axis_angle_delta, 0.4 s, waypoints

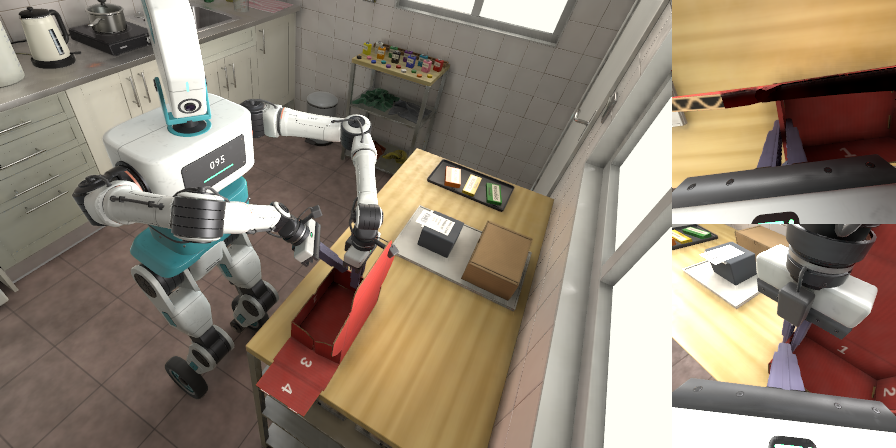R 473 115 94, 62 39 -68, 54 -84 1, 0. L 518 125 48, 0 0 -100, 6 -100 0, 8. Base. Camera 782 -527 932, -35 64 -69, 84 54 8

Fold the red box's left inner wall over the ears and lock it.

right position: -0.3 0.0 -2.2; rotation: -0.37 0.92 0.08 2.1
left position: 0.1 -0.1 -1.4; rotation: -0.27 0.51 -0.82 0.4; gripper: 0.6
base: 0.0 0.0 0.0
